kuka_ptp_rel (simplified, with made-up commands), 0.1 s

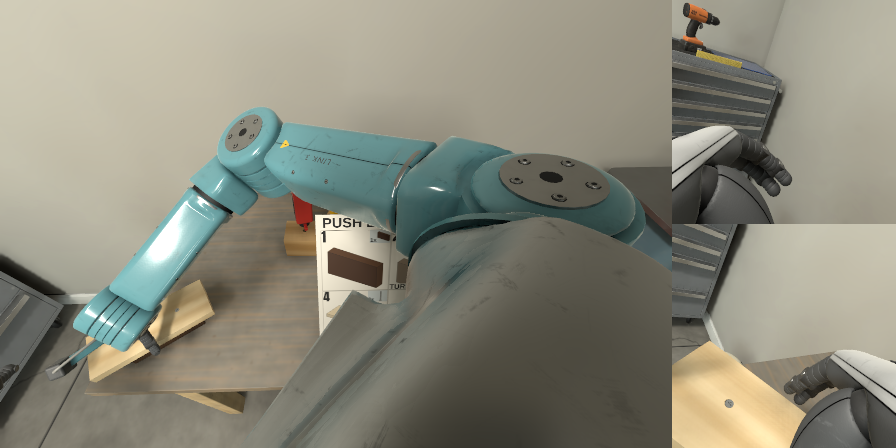R joints 85 9 -115 89 40 -72 123, 508 -14 96, 4 13 -99, 94 -35 0, 96, tips 15 -12 123, 21 106 124, 4 106 126. L joints 13 17 -10 112 28 -49 65, 547 144 213, 39 -79 -47, -90 -45 0, 58, tips 15 -10 124, 21 -83 125, 4 -84 125. Torso joints 374. Base. Head -55 49. Camera 91 -64 627, 37 -54 -76, -82 -57 0

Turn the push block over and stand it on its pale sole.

R: PTP_REL {A1 -0.80, A2 -0.28, A3 -0.21, A4 -0.90, A5 -0.61, A6 0.47, A7 0.08}
L: GRIP(58.6)
